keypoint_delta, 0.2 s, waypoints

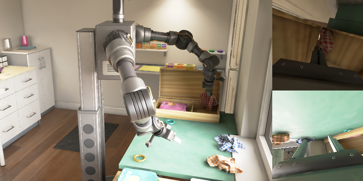R 188 652 1233, 57 62 54, -69 0 73, 70. L 515 610 1809, 17 87 46, -21 48 -85, 2. Base. Camera 742, 0 31 95, 100 -1 0

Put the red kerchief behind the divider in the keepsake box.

R500500500 L499503499501498503500502496 B500500500
